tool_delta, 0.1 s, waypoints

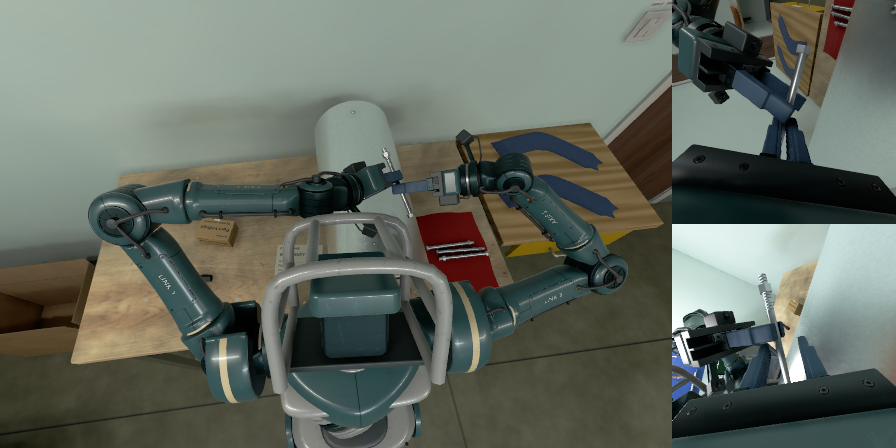R 133 547 391, -89 43 16, 44 70 56, 39. L 115 529 407, 75 40 53, -56 81 17, 8. Base. Camera 1728, -1 87 49, 100 1 0

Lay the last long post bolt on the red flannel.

R499500500500500500461 L500500500500500500492 B500500500
